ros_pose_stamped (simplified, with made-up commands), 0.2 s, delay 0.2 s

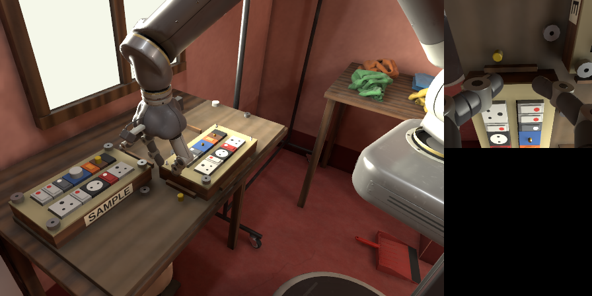R 498 362 123, 2 -10 -99, 98 21 0, 32, tips 0 -29 175, 30 122 159, 0 26 178, -30 122 159. Camera 4 662 566, 59 -57 -57, -66 -75 7
pose: {position: {x: 0.4984, y: 0.3619, z: 0.1233}, orientation: {x: 0.630, y: 0.775, z: -0.033, w: 0.042}}
gripper: {position: 0.0322}
thumb: {thumb_x: 0.0000, thumb_y: -0.0291, thumb_z: 0.1754}
index: {index_x: 0.0303, index_y: 0.1219, index_z: 0.1595}
middle: {middle_x: 0.0000, middle_y: 0.0264, middle_z: 0.1776}
ring: {ring_x: -0.0303, ring_y: 0.1223, ring_z: 0.1592}

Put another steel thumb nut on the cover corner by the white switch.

pose: {position: {x: 0.5144, y: 0.3814, z: 0.1237}, orientation: {x: 0.259, y: 0.964, z: -0.016, w: 0.067}}
gripper: {position: 0.0324}
thumb: {thumb_x: 0.0000, thumb_y: -0.0292, thumb_z: 0.1754}
index: {index_x: 0.0303, index_y: 0.1260, index_z: 0.1554}
middle: {middle_x: 0.0000, middle_y: 0.0265, middle_z: 0.1775}
ring: {ring_x: -0.0303, ring_y: 0.1247, ring_z: 0.1568}
